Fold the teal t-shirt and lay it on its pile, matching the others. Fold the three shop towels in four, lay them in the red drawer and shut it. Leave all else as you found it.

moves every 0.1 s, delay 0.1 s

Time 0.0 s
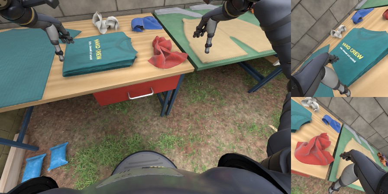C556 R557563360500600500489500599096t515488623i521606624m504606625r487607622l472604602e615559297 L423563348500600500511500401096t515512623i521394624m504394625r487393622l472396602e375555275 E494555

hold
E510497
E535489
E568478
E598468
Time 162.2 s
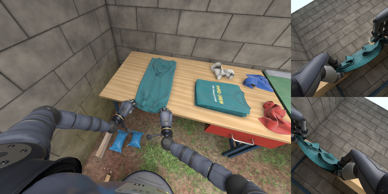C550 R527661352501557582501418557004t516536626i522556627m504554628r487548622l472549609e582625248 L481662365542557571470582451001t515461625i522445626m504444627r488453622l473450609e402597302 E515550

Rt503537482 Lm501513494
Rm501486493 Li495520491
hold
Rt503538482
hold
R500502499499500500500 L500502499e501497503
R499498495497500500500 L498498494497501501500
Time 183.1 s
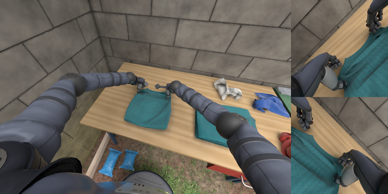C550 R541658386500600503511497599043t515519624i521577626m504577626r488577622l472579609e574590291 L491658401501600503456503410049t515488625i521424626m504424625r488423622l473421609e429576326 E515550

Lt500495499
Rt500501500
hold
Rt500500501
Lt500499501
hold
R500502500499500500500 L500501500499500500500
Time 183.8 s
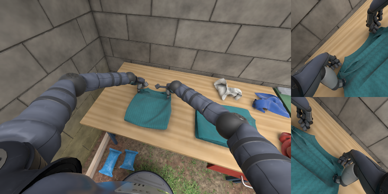C550 R541658386500600503511497599044t515518625i521577626m504577626r488577622l472579609e574590291 L491658401501600503456503410043t515482624i521424626m504424625r488423622l473421609e429576326 E515550

R500503500498500500500t500500499 L500502500497500501500
R500503500496500500500t500499499 L500503500495500502500
R500504500495500501500 L500503500494500503500t500501500
R500504500494500501500t500498500 L501503500494500503500
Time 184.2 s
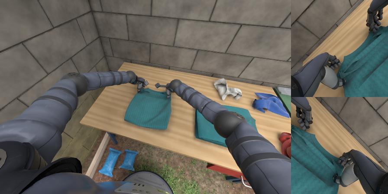C550 R541658386500600498511502599043t515519624i521577626m504577626r488577622l472579609e572590291 L491659400499600497456497410041t515480625i521424626m504424625r488423622l473421609e431576326 E515550

R500503500495500501500 L500503500495500503500t500503500
R499503500496500500500e492494503 L500503499496500503500
R499502499497500500500t499497501e495494504 L500502499497500502500
Re498497502 L500503499t501503500
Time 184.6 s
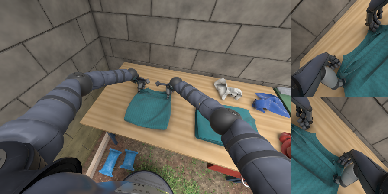C550 R541659386499600492511509599043t515519624i521577626m504577626r488577622l472579609e568587293 L491659400495599490457489411043t515481624i521423626m504424625r488423622l473421609e435576327 E515550

Ri500499499
hold
Rt499497500 Lt500502500
Rt499501500i500498500m500497500r500498500l500497500 Lt500499500i500503500m500503500r500503500l500503500
R500502499499499500500t500505500i500496501m500494500r500495500l500495500 L499503499498500501500t500495500i500506500m500505500r500505500l500506500
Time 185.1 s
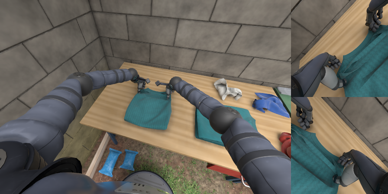C550 R541659386499600491511509599044t515518625i521576625m504576626r488577622l472579609e568586294 L491659400495599490457489411044t515483624i521424626m504424625r488423622l473421609e436576327 E515550

R500503499498499500500l500495500 L499503498m500505500r500505500l500506500
R500503498498500500500t500505500i500495500m500494500r500495500l500495500 L499503498498500501500t500496500i500506500m500505500r500505500l500506500
R499503497497500501500t499505500i500493500m500494500r500495500l500495500 L498503498497500501500t500496500i500505500m500505500r500505500l500505500
R500503497497500501500t500505500m500494500r500495500l500495500 L498503497497500502500t500496500i500505500m500505500r500505500l500505500
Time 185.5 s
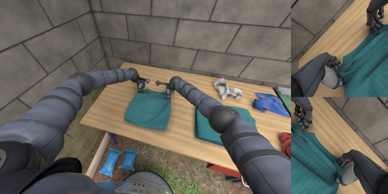C550 R541659385499599488510512599034t515522625i521571626m504569626r488571622l472572609e567586294 L491659399494599487457486411033t515479624i521430625m504430625r488429622l472429609e436576327 E515550

R500503497497500500500t500505500i500494500m500494500r500495500l500495500 L498503497498500502500t500496500i500505500m500505500r500505500l500505500
R500503497497500500500t500506500i500493500m500494500r500495500l501495500 L498503497498500501500t499496500i500505500m500505500r500505500l500505500
R499503497497500500500t500506499i500493499m500494499r500495500l501495500 L498503497497500501500t499496500i500505500m500505500r500505500l500505500
R499503496497500500500t499507499i500492499m500493499r500495500l500495500 L498503497497500502500t500496500i500505500m500505500r500506500l500505500
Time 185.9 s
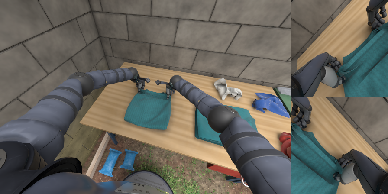C550 R541659384498599484510516598023t516526625i521565626m504562626r487565622l472566609e566586295 L490659398493598484457483411022t515474624i521436625m504436625r488436622l472435609e437576327 E515550

R500503496497500500500i500493499m500494499r500495500l500495500 L498502497t500495500i500505500m500505500r500506500l500504500
R500503497497500500500i500494500m501494500r500495500l500495500 L498502498498500501500t500495500i500505500m500505500r500506500l500505500
R499502497497500500500t499501500i500494500m501494500r500494500l500495500 L497502498497500501500t500495500i500506500m500506500r500506500l500505500
R499502496497500500500i500493500m500494500r500494500l500495500 L497502497498500502500t500494500i500507500m500506500r500506500l500505500
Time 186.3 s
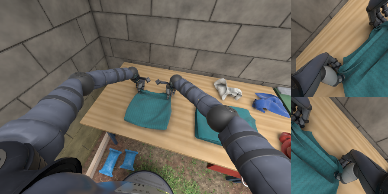C550 R541659383498598481510519598015t515529625i521559626m504557626r487559622l472560609e565585295 L490659397491598481457479412013t516470625i521441626m504442626r488443622l472441609e437576327 E515550

R500503496497500501500i500492499m500493499r500494500l500495500 L498502497498500502500t499494499i500507499m500506499r500506500l500505500
Ri500491498m500493499r500494500l500495500 Lt499493499i500508498m500507499r500506500l500505500
Ri500491498m500493499r500494500l500495500 Lt499494499i500508498m500507499r500505499l501505500
R500502499t501515497i499492498m500496498r500494500l500495500 Lt499497499i500504499m500507499l501504500
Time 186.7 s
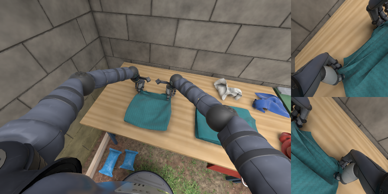C551 R541659382497597478510522597012t515526625i522553626m504551626r487552622l472553609e564585295 L489659396490597478457476413006t516468625i521446626m504447626r487451622l472448609e438576327 E515550

Rt502529491i498486494m501494496 Lt500487497i499507498m500504498
Rt504539484i497481491m501491494 Lt502474491i498514495m501507496
Ri497481491m501490495 Lt503463484i498520491m501510494
Lt503464483i498521490
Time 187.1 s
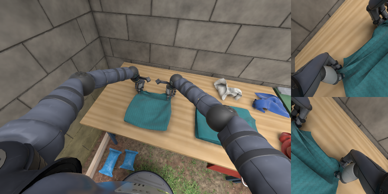C550 R541659381497597478510523597004t516531624i522551626m503549625r487547622l472549609e564585295 L489659396489597478457476413002t516465625i521447626m504449626r487453621l473451609e438576327 E515550

Rt504535485i497480491 L498502501m502511494
Rm502489494 Li499522490
Ri497479490
Rt503535485i497479490m500488494
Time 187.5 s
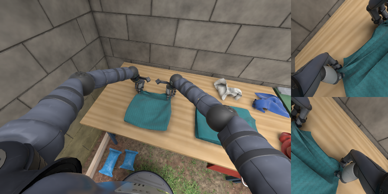C550 R541659382497597478510523597004t516532624i521551626m507550626r487547622l472549609e564585295 L489659396489597478457476413001t517464625i521446626m506449626r487453621l473451609e438576327 E515550

L499502501i499522490
R500500500501500499500 L499499501501500500500e496495500
R500497499502500499500 L499496500503500499500e491492501
R500493498503500500500t504536484 L499492499504500498500
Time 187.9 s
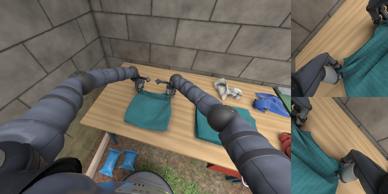C551 R540658381498598479510522597003t516532625i522551626m504549626r487547622l472549609e565585295 L489658395490597479457477413001t517464625i521447626m506449626r487453621l473451609e437575327 E515550

R499490497504500500500 L499488497505500498500
R498488496505500500500 L499486496505500498500
R498487495505500499500 L499486495505500497500
R499487494505500499500i496479490 L498487494505500497500
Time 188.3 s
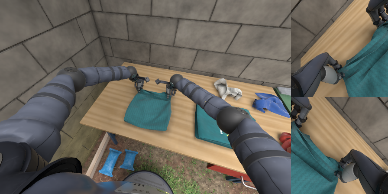C551 R540654380498599485510515598003t516532625i522551626m504549626r487547622l472549609e573585293 L489654394493599486456485411001t517464625i521447626m507449626r487453621l473451609e430571327 E515550

R499487494505500500500 L497488494504500498500
R498489493505500500500 L498489493504500498500
R498491493504500500500e514497497 L498490494503500498500
R499493494502500500500 L498493495502500499500e491493498
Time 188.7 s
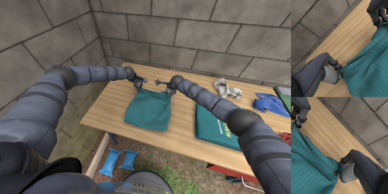C551 R539649377499600493511507599003t516532625i523551626m504549626r487547622l472549609e581585290 L488648392496600493456492410001t517464625i521446626m507449626r487453621l473451609e423567326 E515550

R500495497502500500500 L499496496502500499500
R500498498 L500498498
hold
hold
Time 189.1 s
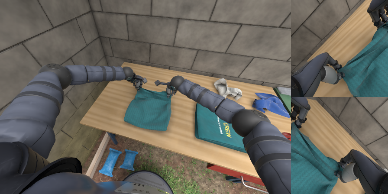C551 R539647376499600495511505599003t516533625i523551626m504549626r487547622l472549609e585584290 L488647390498600496456495410001t517464625i521446626m507449626r487453621l473451609e420566325 E515550

hold
R499495496 L499495496
R497489492 L497489492
R496483487501500500500 L496483487501500500500
R496478483 L495478484501500499500
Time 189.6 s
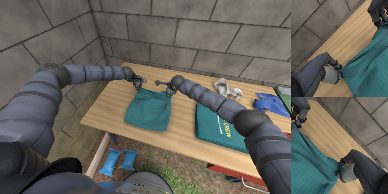C551 R538645375499600495510505599003t516533625i523551626m504549626r487547622l472549609e586584289 L487645389498600495456495410001t517464625i521446626m507449626r487453621l473451609e418564324 E515550

R496476482501500500500 L495476483501500499500
R495476482501500500500 L495476483501500499500
R495477483501500500500 L495477483501500499500
R495477483501500499500 L495477483501500500500e485487493
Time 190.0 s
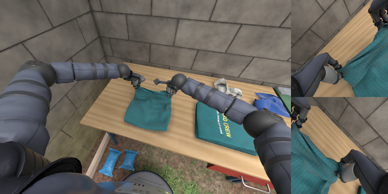C551 R536635367499600497511503599003t516533625i523551626m504549626r487547622l472549609e592582287 L485635382499600498456498410001t517464625i521446626m507449626r487453621l473451609e409560321 E515550

R495476483501500499500e510489498 L495476483501500500500e486486494
R496476483501500500500e510489498 L495476483501500499500
R495476482e509490498 L495476483
R495477482e507491499 L495477482
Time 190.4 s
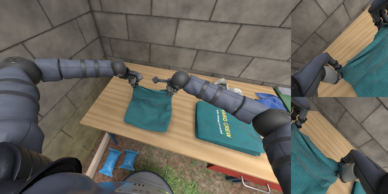C551 R534624360500600500511500599003t516533625i523551626m504549626r487547622l472549609e597578286 L483624374500600500456500410001t517464625i521446627m507449626r487453621l473451609e402555318 E515550

R494476482e505491500 L495477482
R495477481e505491500 L495477481
R495476481500500500500e505490500 L495476481
R495476482 L495476482
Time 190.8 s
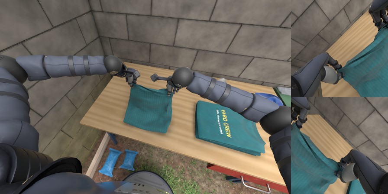C551 R532614352500600500511500599003t516533625i523551626m504549626r487547622l472549609e599573286 L481614366500600500456500410001t517464625i521446627m507449626r487453621l473451609e396551313 E515550

R495476483 L495476483
R495475485 L495476485
R496475488 L496475488
R497474490 L497474490
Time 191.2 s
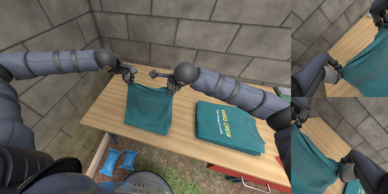C551 R530603344500600500511500599003t516533625i523551626m504549626r487547622l472549609e600569287 L479603359500600500456500410001t517464625i521446627m507449626r487453621l473451609e392547309 E515550

R498473492 L498473492
R498472494 L499472494e499489497
R499474496 L499474496e499488497
R500477497 L499477497e500490498
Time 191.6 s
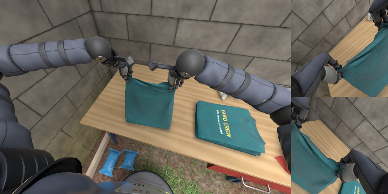C551 R529591341500600500511500599003t516533625i523551626m504549626r487547622l472549609e600564288 L478591355500600500456500410001t517464625i521446627m507449626r487453621l473451609e390543307 E515550

R500483498 L500483498
R500488499 L500488499
R500494500 L500494500
hold
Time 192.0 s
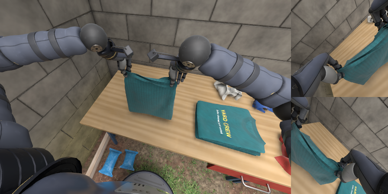C551 R529584340500600500511500599003t516533625i523551626m504549626r487547622l472549609e599560289 L477584354500600500456500410001t517464625i521446627m507449626r487453621l473451609e390540307 E515550

L500499500
hold
hold
hold
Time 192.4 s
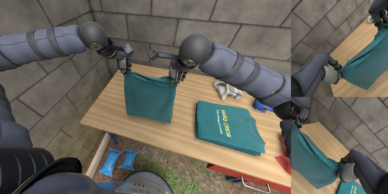C551 R529583340500600500511500599003t516533625i523551626m504549626r487547622l472549609e599559289 L477583354500600500456500410001t517464625i521446627m507449626r487453621l473451609e390540306 E515550

hold
hold
hold
hold
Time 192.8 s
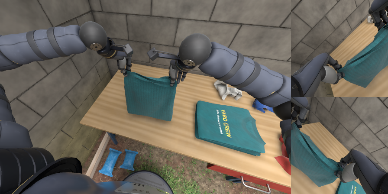C551 R529583340500600500511500599003t516533625i523551626m504549626r487547622l472549609e599559289 L477583354500600500456500410001t517464625i521446627m507449626r487453621l473451609e390540306 E515550

hold
hold
hold
hold
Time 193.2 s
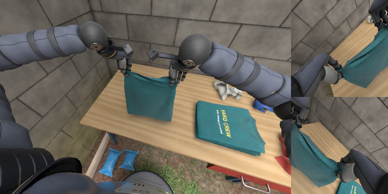C551 R528583340500600500511500599003t516533625i523551626m504549626r487547622l472549609e599559289 L477583354500600500456500410001t517464625i521446627m507449626r487453621l473451609e390540306 E515550

hold
R504497504500497500500 L502498499500497500500
R508494509500494500500 L504495497500494500500
R511492514500491500500e510495494 L507492496500491500500
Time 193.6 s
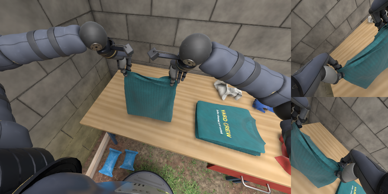C551 R529583341500600500509500600003t516533625i523551626m504549626r487547622l472549609e600559289 L478583354500600500458500409001t517464625i521446627m507449626r487453621l473451609e390540307 E515550

R514490518500489500500e510493494 L509490495500489500500
R514489520500488500500 L510489494500488501500
R513489521500488501500 L511489494500487501500
R512489521501488501500 L512489495500487500500
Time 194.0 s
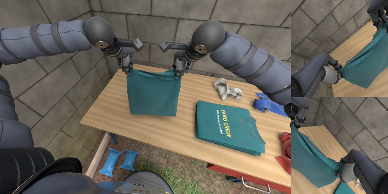C551 R534579348500600500493501600003t516533625i523551626m504549626r487547622l472549609e603557287 L481579352500600500472500404001t517464625i521446626m507448627r487453621l473451609e395536310 E515550

R511489521501488500500 L512490495500487500500
R510489520500487500500 L512489494500487500500
R509488520500487500500 L513488494500487500500e522483509
R509489520500488500500 L514489494500487500500
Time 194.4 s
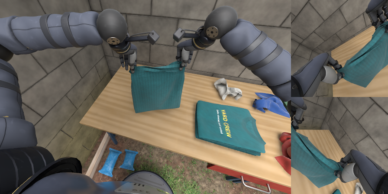C551 R539574357500600500474500597003t516533625i523551626m504549626r487547622l472549609e603555286 L487574350500600500492500400001t516464625i521447626m507448627r487453621l473451609e404531315 E515550

R509490520501488500500 L515489495500488500500
R508493520501488500500 L516493495500488500500
R507495519500488500500 L516496495500487500500
R506497519500487500500 L517497495500487500500
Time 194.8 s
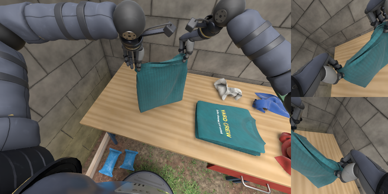C551 R543570366500600500457500590003t517533625i523551626m504549626r487547622l472549609e601554289 L493570348500600500512500401001t516464625i521447626m507448627r487453621l473451609e415525319 E515550

R506498519500487500500 L518498496499488500500
R505499518500488500500 L518499496499488500500e530485502
R504500518501488500500 L518500496500487500500e530479498
R504500516501489500500 L517500496500488500500e529480497
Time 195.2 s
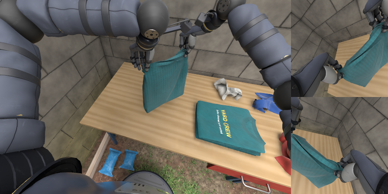C551 R545569375500600499440500580003t517533625i523551626m504549626r487547622l472549609e594552292 L501569346500600500531500405001t515464625i521447626m507448627r487453621l473451609e428520322 E515550

R503499513500491500500 L515500497500490500500e525483496
R502499509500493500500 L511499499500493500500e519486495
R500500506501495500500 L507499499500495500500e513490496
hold
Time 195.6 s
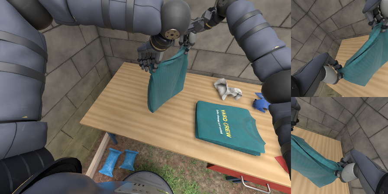C551 R547569381499600499429500571003t518533625i523551626m504549626r487547622l472549609e587549296 L507569345500600500545500411001t515464624i521447626m507448627r487453621l473451609e438513320 E515550

R500499501 L501500499
hold
hold
hold
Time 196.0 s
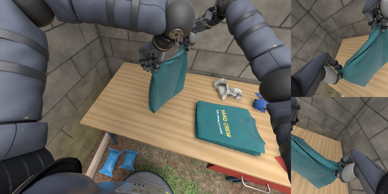C551 R547570382499600500428499569003t518533625i523551626m504549626r487547622l472549609e586549296 L509570345500600500547500412001t515464624i521447626m507448627r487453621l473451609e440512320 E515550

R500496499 L500496500
R500489499e499488500 L500489499e500489499
R500481500e499479500 L500480499e500481499
R500476499e498476501 L500476499e500478500
R500477499e498478501 L500478499e500479500
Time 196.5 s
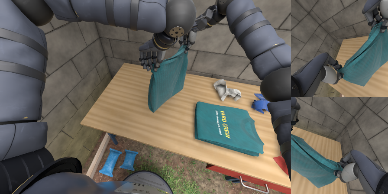C551 R547569382499600500428499570003t518533625i523551626m504549626r487547622l472549609e586548296 L509568345500600500547500412001t515464624i521447626m507448627r487453621l473451609e440511319 E515550

R500482500e500480500 L500482500e500480501
R500490500e501486500 L500489500e500486501
Re501495501
hold
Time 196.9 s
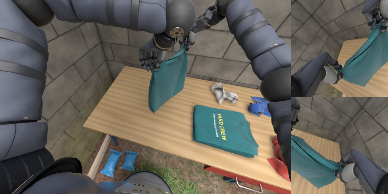C551 R547569382500600500428499569003t518533625i523551626m504549626r487547622l472549609e586548296 L509569345500600500547500412001t515464624i521447626m507448627r487453621l473451609e440511320 E515550

hold
hold
hold
hold
hold
